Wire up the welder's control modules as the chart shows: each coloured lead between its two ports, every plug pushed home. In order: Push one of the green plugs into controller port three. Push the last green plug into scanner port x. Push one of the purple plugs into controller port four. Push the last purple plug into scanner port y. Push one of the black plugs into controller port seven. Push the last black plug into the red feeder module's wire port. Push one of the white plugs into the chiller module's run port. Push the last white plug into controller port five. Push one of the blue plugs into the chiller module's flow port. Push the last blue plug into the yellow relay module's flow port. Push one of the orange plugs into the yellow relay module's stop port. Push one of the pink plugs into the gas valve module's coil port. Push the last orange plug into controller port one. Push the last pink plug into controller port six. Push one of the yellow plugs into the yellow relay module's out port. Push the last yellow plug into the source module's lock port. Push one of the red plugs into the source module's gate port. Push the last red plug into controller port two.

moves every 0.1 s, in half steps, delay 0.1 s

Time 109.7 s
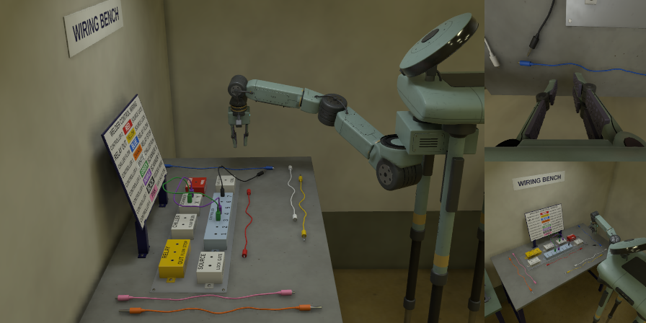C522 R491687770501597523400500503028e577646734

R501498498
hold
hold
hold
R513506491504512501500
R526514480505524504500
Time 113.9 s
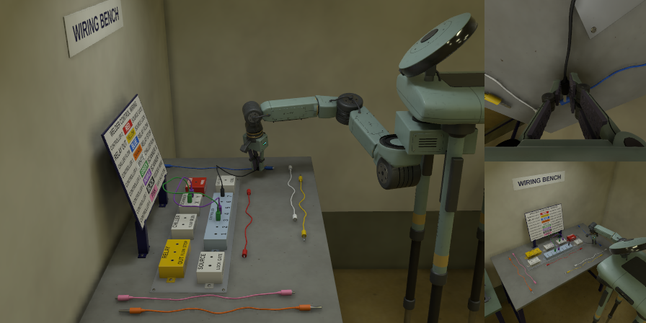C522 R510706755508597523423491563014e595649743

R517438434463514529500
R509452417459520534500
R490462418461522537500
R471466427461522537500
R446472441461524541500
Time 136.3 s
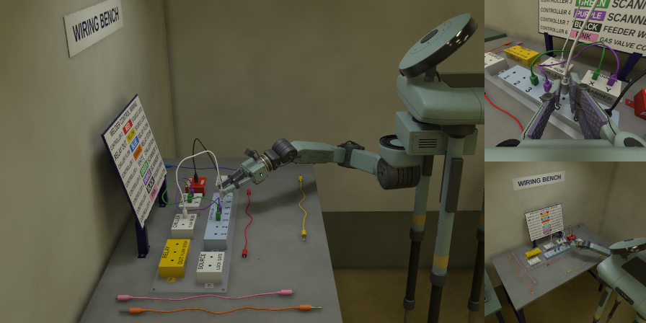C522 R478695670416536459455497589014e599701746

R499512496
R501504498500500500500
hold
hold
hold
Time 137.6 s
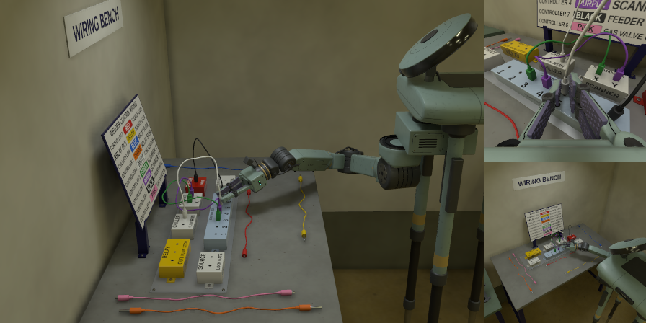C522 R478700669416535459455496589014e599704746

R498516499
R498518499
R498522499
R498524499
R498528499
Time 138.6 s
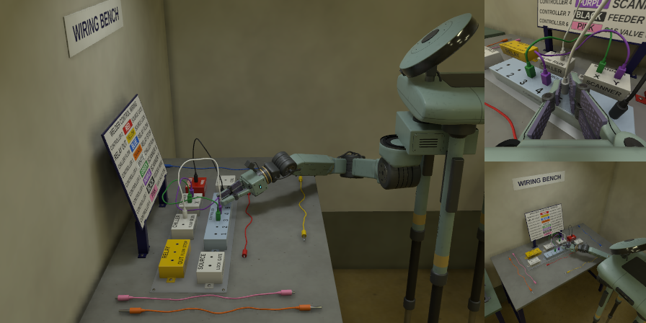C522 R478702669415532459455496589014e601708745

R500500500500500500500
hold
hold
R504498501
R522486510
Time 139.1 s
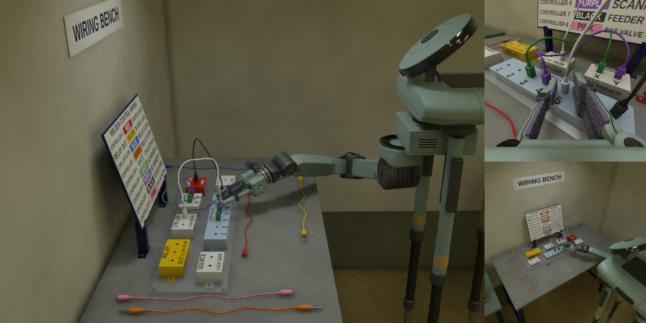C522 R478702669415532459455496589028e601708745

R545474523501500498500
R566466537505504491500
R580466547509508484500e573428527
R594480558514512471500
R604496567520518460500
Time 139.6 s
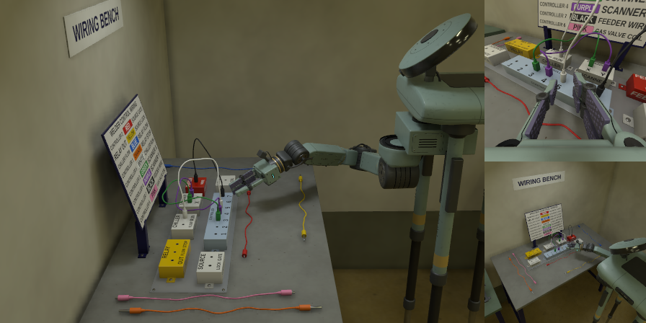C522 R492695677416539463458496591028e614699749

R607504572519520453500
R601506576518522451500
R589506591517522447500
R570506605515522446500
R548506617515522446500
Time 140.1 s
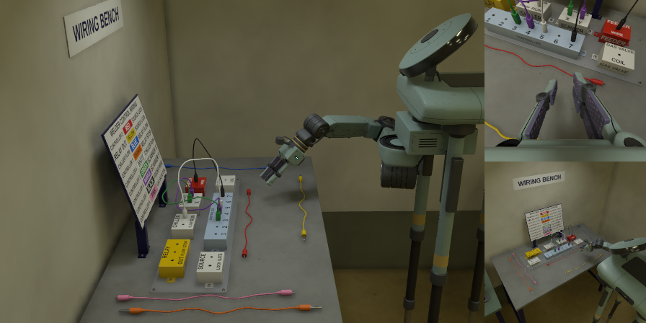C522 R521696700439578489476494597028e635668750

R529504625513524447500
R518504630511524447500
R511504632509524446500
R501502629506524448500
R491502626506524450500
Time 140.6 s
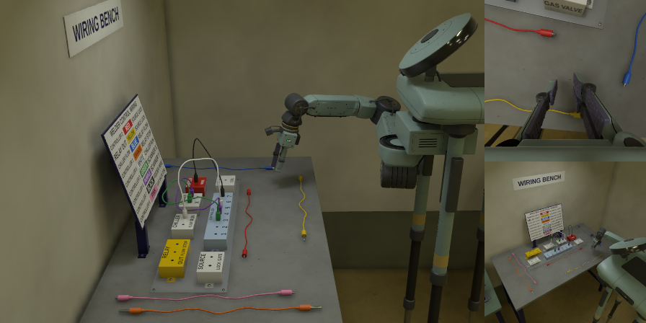C522 R527697735482598506494493600028e623650747

R480502621504522449500
R471502610503520453500
R465508596503520459500
R464518583502518463500
R472528563502512471500
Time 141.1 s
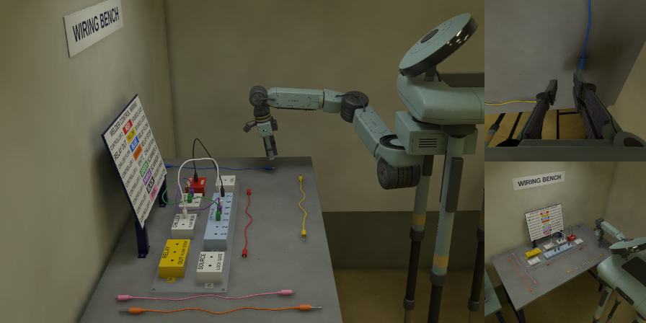C522 R522698762523597505509492599028e596648743

R484540533502506486500e443520482
R495538511e487504496
R499522502
hold
hold
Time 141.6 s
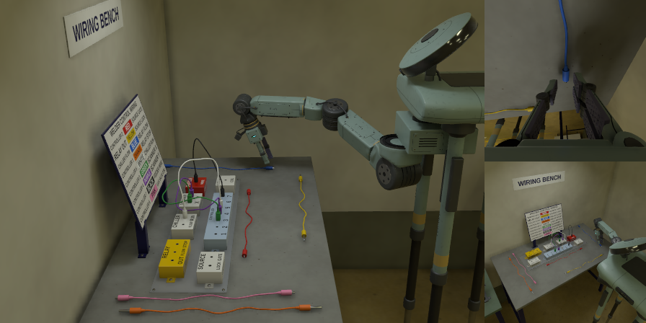C522 R518706771536593503514491599028e581652739

hold
hold
R500500500501500498500
hold
hold
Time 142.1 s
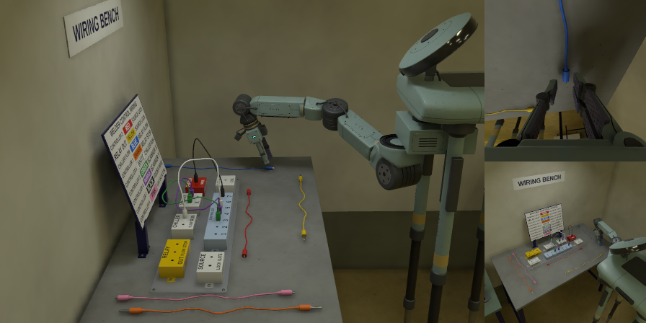C522 R518706771536593504514490599028e581652738

R499520504
R498536508501500498500
R500538506
R501530502501500498472
R501518502
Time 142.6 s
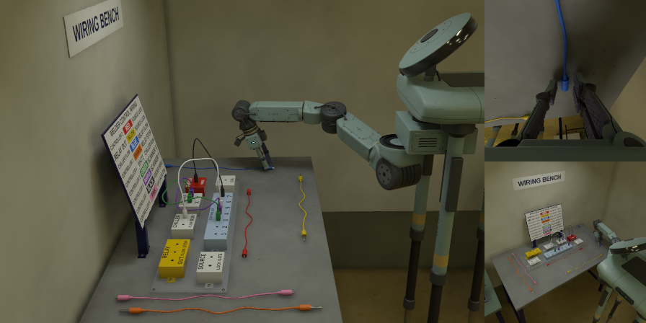C522 R518713772538593504514490599028e580655739

hold
hold
hold
hold
hold
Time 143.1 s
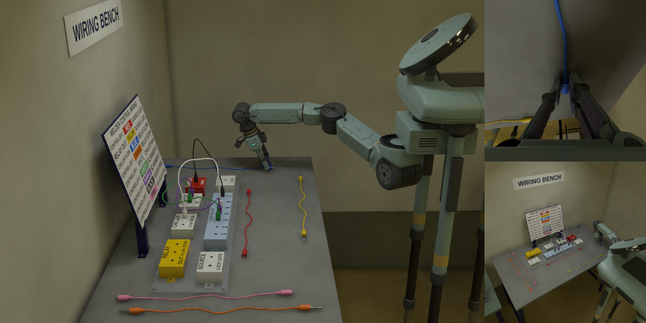C522 R518714772538592505514489598014e580656739

hold
R499472498500500508500
R499440498498498516500
R505414491497492524500
R507402481496486530500
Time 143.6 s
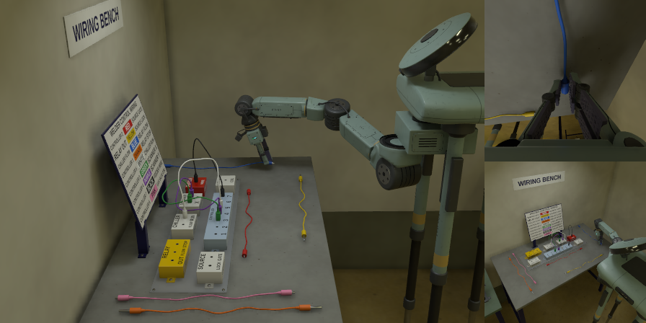C522 R518703771527596505512492599014e587650740

R509398469495480534500
R512396458492476535500
R515398446493476533500e582484511
R516398436492478535500e577506515
R517406424491482533500e565512514
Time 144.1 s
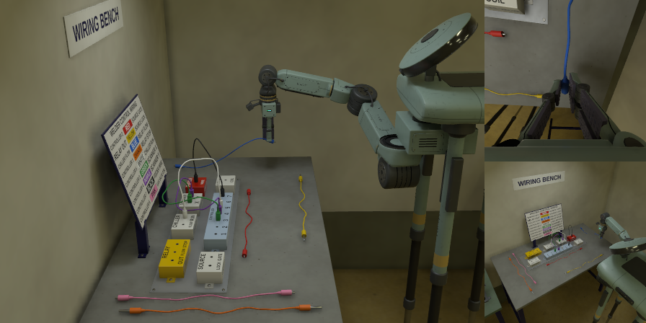C522 R521674758493600503493497600014e610641743

R519412412491486531500e558506508
R519424402492492527500
R518438391492494523500
R517454382493496517500e523498498
R516466378494498513500e503512505
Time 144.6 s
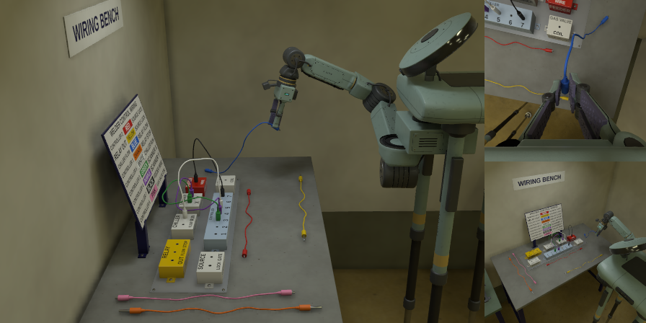C522 R526655730469595496485499599014e623640743

R515472371495500511500e496502501
R515476371495500509500e491490495
R515480373497500510500e471500500
R515482373497500512500e460502501
R513484373496498513500e449500498
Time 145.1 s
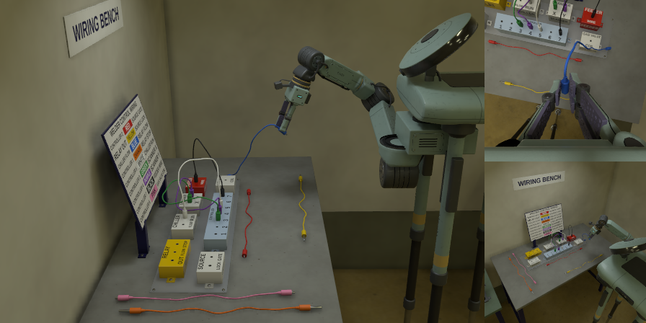C522 R531648696459591495486499599014e619640743

R512484370496498515500e444492493
R501488370494502515500e430484484
R491494371494504515500e412478473
R473504374496508513500e403468460
R455512379499512512500e387470445
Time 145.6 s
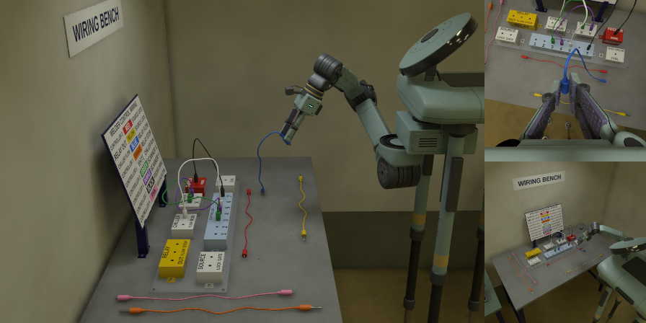C522 R529646660447585495489499599014e598633737

R436522397499520512500e367490435
R417534410497528512500e365502427
R403542431499534512500e383504421
R395548445502540515500e397508417
R390550455503544519500e411506411
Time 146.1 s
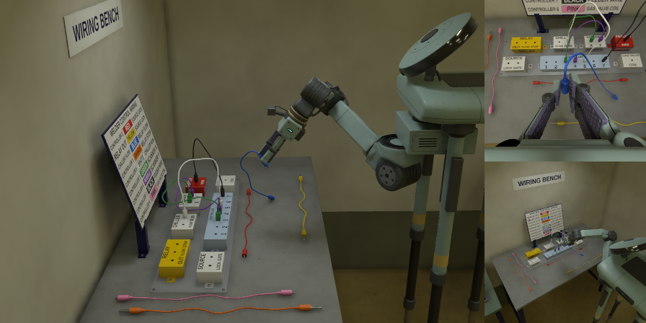C522 R509654639440580508513500599014e570632721

R390550463506546523500e413518405
R393550468509548526500e420516394
R392552470513550529500e434508382
R394548470519550530500e441512369
R399546474523546529500
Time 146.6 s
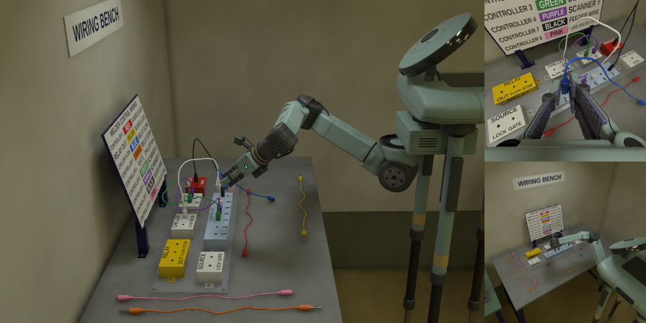C522 R477670628437561548559499580014e544635685

R398552478527546530500
R402556487528540527500e462556363
R416562512522528519500e474558408
R431566537513516512500
R446566551
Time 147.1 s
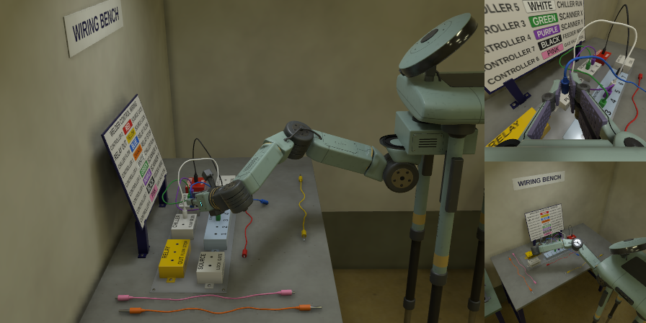C522 R453685628448537577583499556014e535650656

R462560547
R477554537
R488544521
R495526509
hold
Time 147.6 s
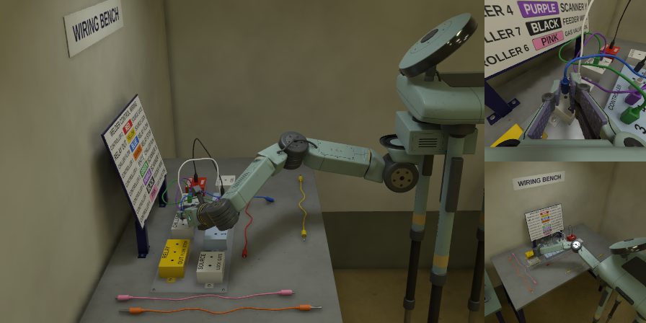C522 R447698636448536577583499556014e533657659

hold
hold
hold
hold
hold
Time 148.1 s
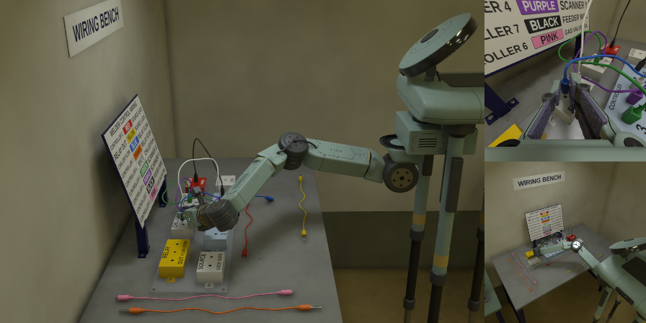C522 R447698636448536577583499556014e533657659

hold
hold
hold
R500504500
R500508500
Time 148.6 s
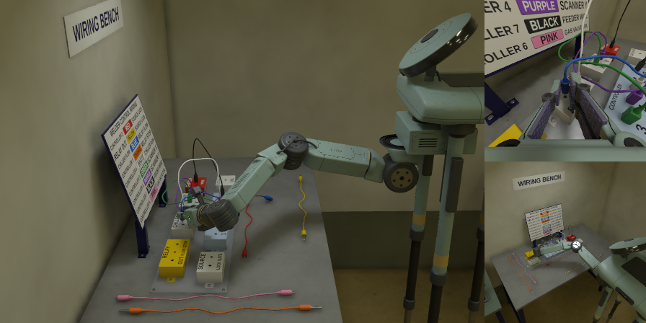C522 R447698636448536577583499556014e533657659

R500510500
R500512500
R500512500
R500512500
R500514500
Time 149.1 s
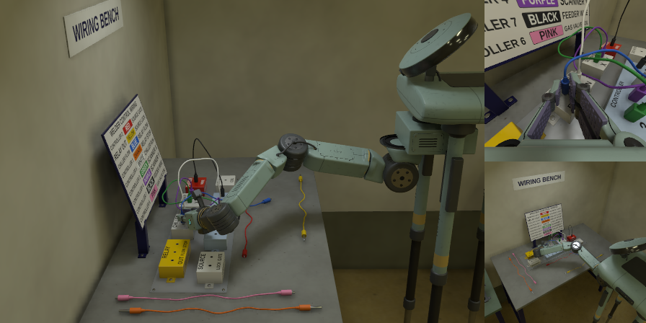C522 R447700636448536577583499556014e532658659

R500516500
R500520500
R500522500
R498526499
R498528499
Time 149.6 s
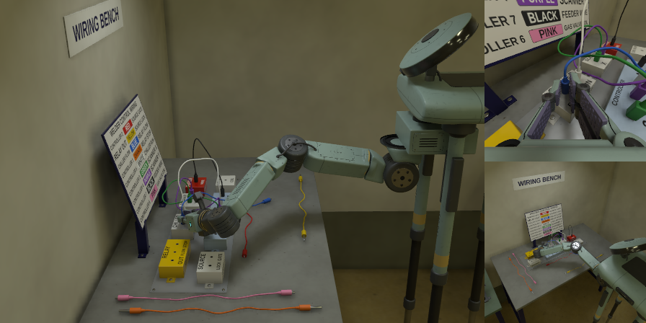C522 R447702636447534578583500556014e532659659

R500526500
R499526502497500497500
hold
hold
R498514499499500498500
R498502499500502500514
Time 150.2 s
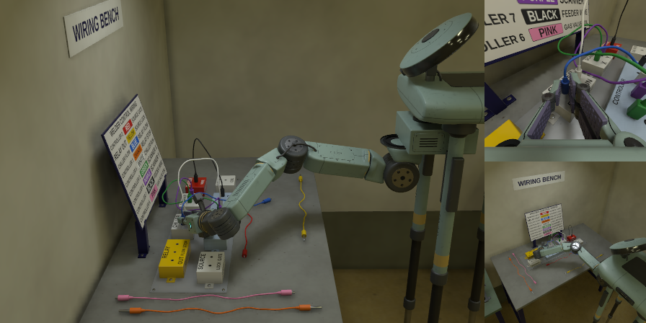C522 R447702636447533578583500556014e532660658

R500500500
hold
hold
hold
hold
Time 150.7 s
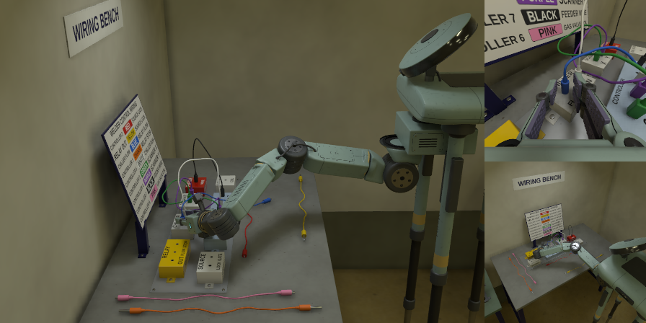C522 R447702636448533578583500556028e532660658

R501498496
R512488480
R529474463500498500500
R551458458495490496500
R571450468486482490500
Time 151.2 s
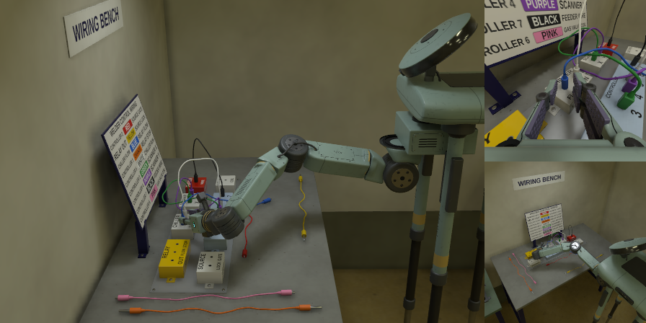C522 R454697629445535576581500559028e533655658

R591456493481474480500
R605466511477466473500
R613470519476460468500
R612470521477460464500
R614470522479460463500
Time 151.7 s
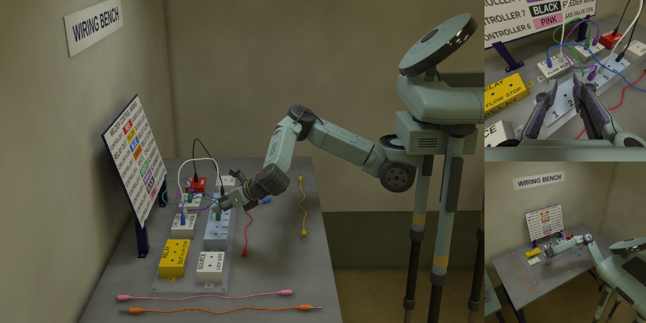C522 R482687631437563545557498582028e544639690

R614472522482460462500
R616472522487460459500e550512597
R613472526489460457500e545526585
R601476539492460456500e542536578
R582482554495460457500e545536571
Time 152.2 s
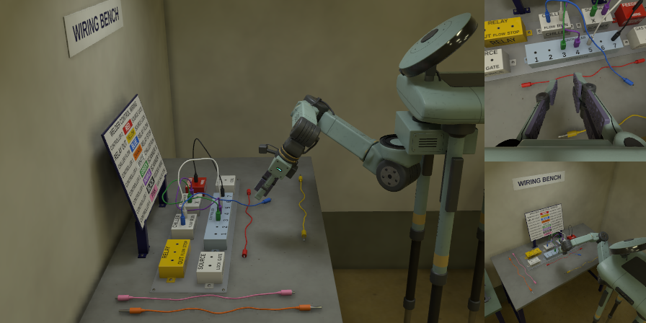C522 R513679638453587514520495598028e558643717

R562488576500460456500e561520571
R543494591502460455500e573504566
R524498607506460456500e574496554
R509508615510460457500e561494540
R497522613512460456500e542492522
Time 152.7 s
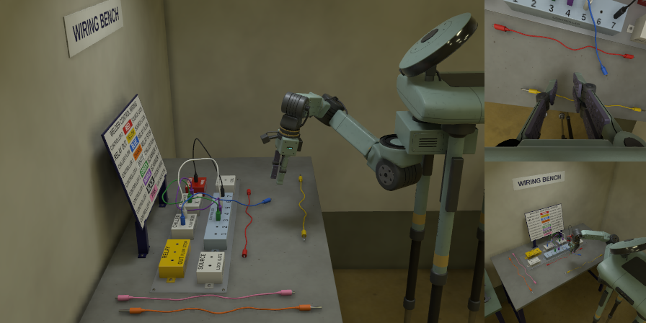C522 R523678664488599506478491597028e576645733

R483538603516460459500e517492507
R470556598521460462500e498486491
R461570587522462465500e478492483
R462578570523468471500e466508482
R468580553518474480500e472500482
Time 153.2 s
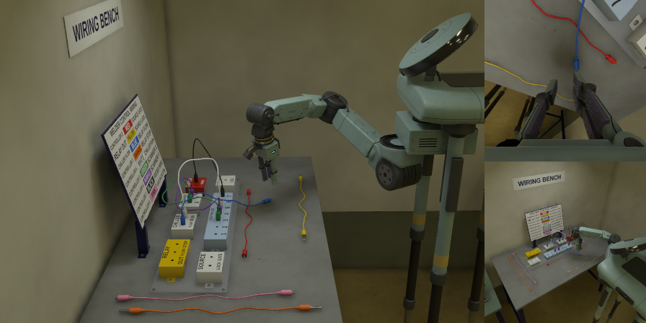C522 R516694688518596524443490582028e574645731

R481572532511484489500e483498487
R492552512
R498530501501498502500
hold
hold
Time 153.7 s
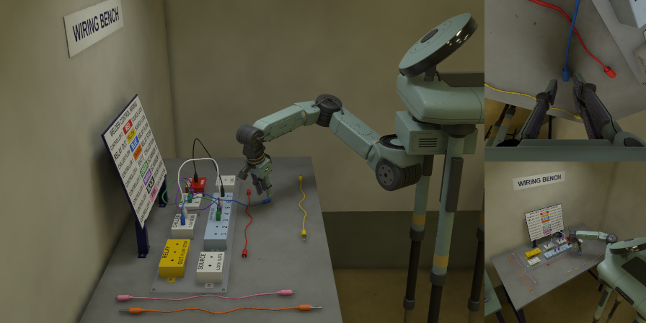C522 R513706692520593530437489577028e572646730

hold
hold
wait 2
R496520501501500498500
R493538504
R493540504501500498500
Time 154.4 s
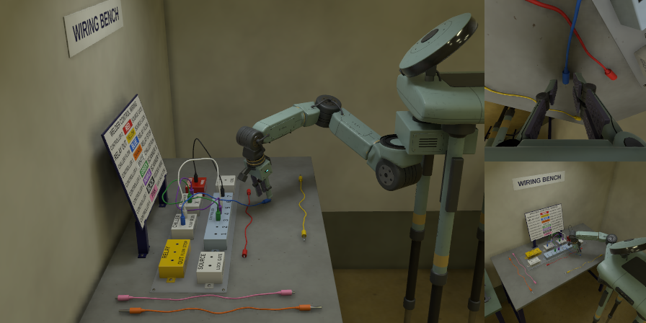C522 R512710693521593530437489577028e570648730

R497530503501500498472
R499518502
hold
hold
hold
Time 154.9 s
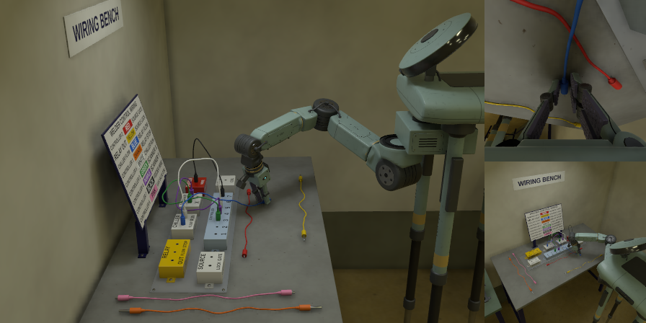C522 R512714693522593531437489577015e569650730

hold
hold
hold
R501502498500500500500
hold
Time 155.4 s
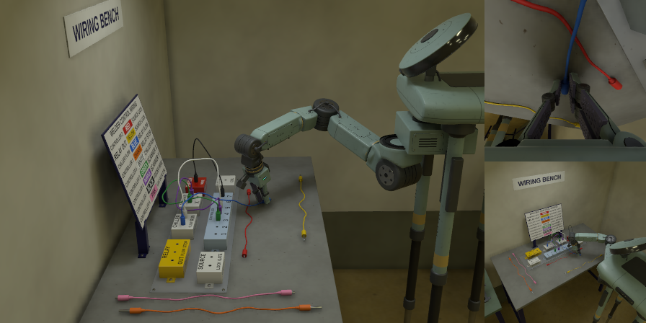C522 R512714693521593531437489577014e569650730

hold
R500472500493500504500
R499438498487500511500
R496414486481502515500
R492404471478506521500
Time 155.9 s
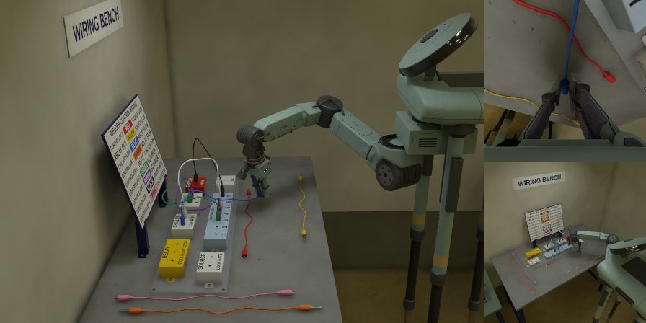C522 R512702692514596522438491578014e575646732

R489402457478510525500
R486404446477514529500
R479410434477518531500
R470416421476520535500e504486495
R460436406477520539500e478516496
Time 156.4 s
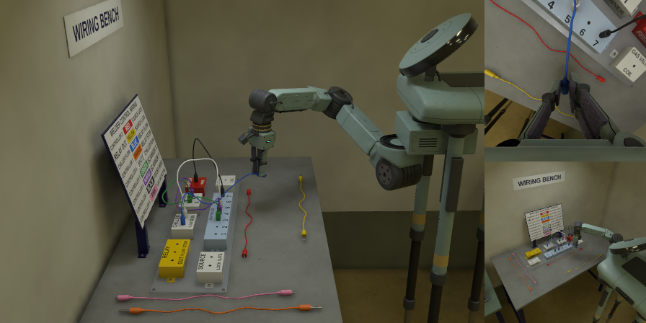C522 R506677676488599501452493587014e580639732

R449454392475522545500e465524492
R442480388479522544500e450532484
R437494383481522545500e445524474
R435510384483520545500e443518465
R435516384485520546500e432524454
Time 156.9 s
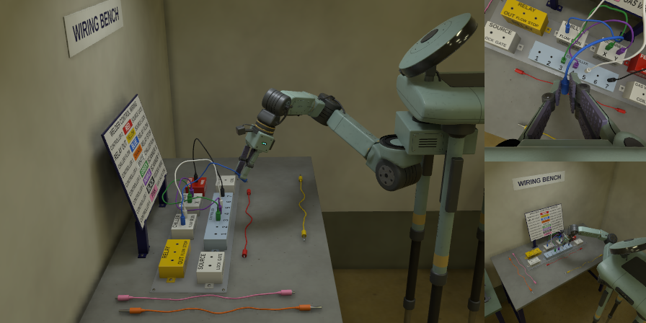C522 R491671645449585491473495596014e567644726

R433520383488520544500e428516440
R433520385489520545500e432498425
R436518387493520546500e440478410
R437520385493520546500e438478389
R433524392496518543500e434502380
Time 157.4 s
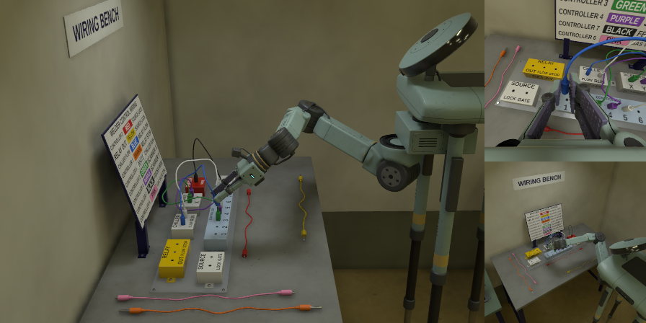C522 R473676614418557497495497600014e548643702

R428530401499518541500
R424544429500514531500
R421558457500508521500
R426564483
R440562498
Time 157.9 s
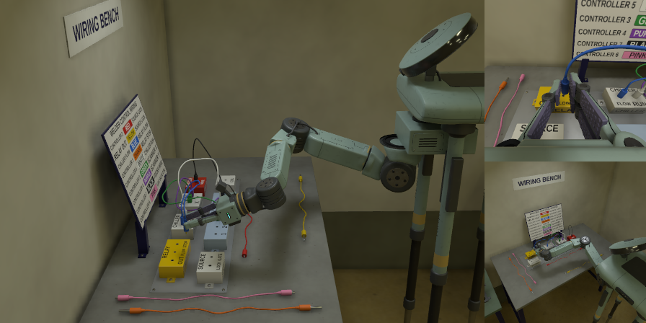C522 R452688597407536507506498600014e535653679

R459556505
R478546504
R491528502
R498510501
hold
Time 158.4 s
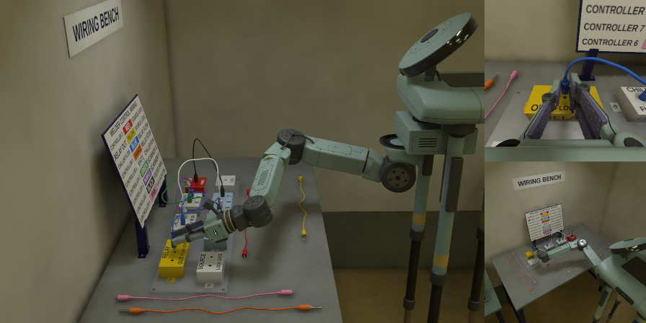C522 R446698597407535506506498600014e533660677

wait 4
R500502500
R500506500
R500510500
R500510500e501498498
R500510500
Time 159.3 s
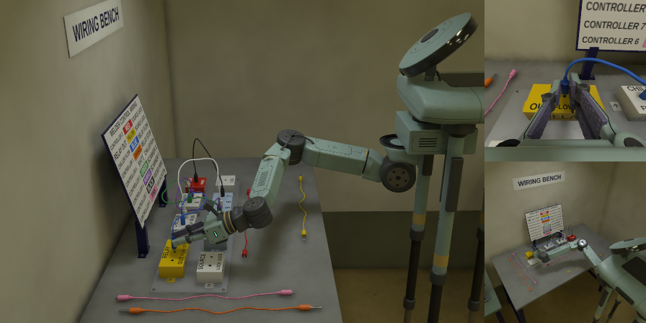C522 R446699598407536507506497600014e533660677

R500510500
R500514500
R500516500
R500520500
R500522500
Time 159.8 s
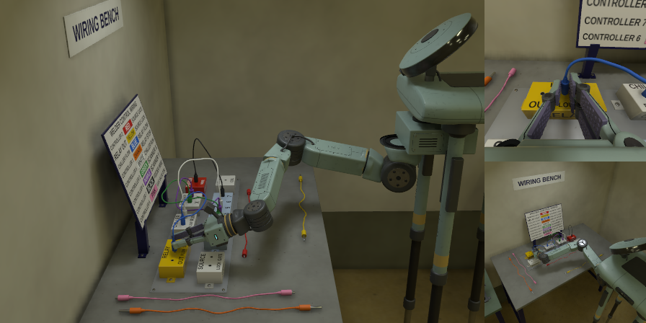C522 R446701597406534507506497600014e533661677

R500526500
R500528500
R498528501
hold
R498524501
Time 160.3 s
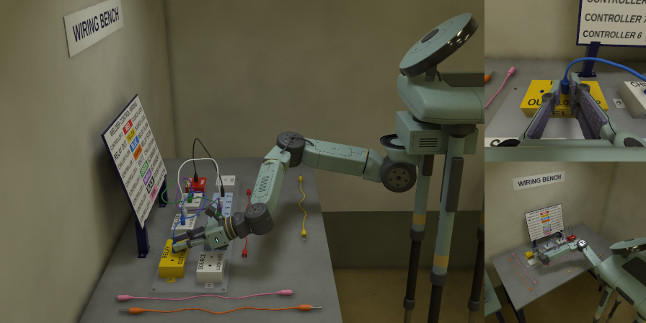C522 R447702597406533506506498600014e533662677

hold
hold
R499512502501500496500
R499504502500500500514
R499502502
hold
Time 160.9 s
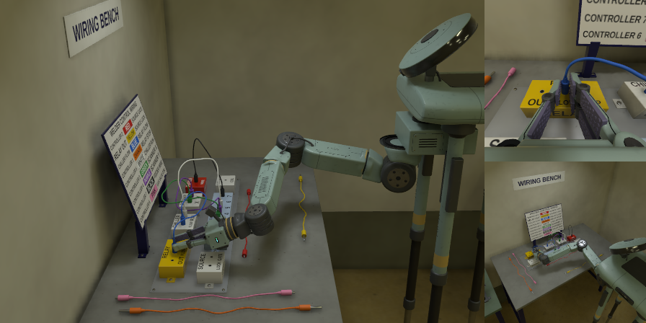C522 R447702597406532506506498600017e533662677

R499500502
hold
hold
R504498501
R523486498
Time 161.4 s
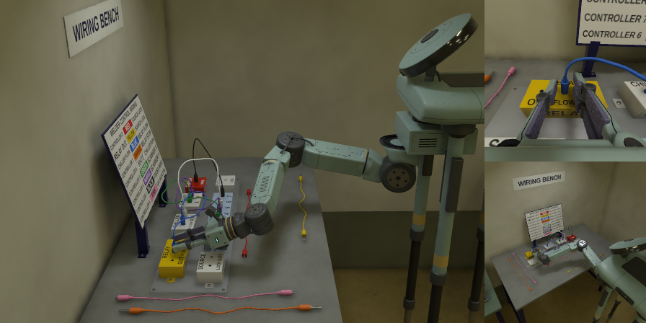C522 R447702598406533506506498600028e533662677

R548474493501500498500
R570464480501500490500e508462500
R582464467500500477500
R586478447499502460500
R587496433501502446500
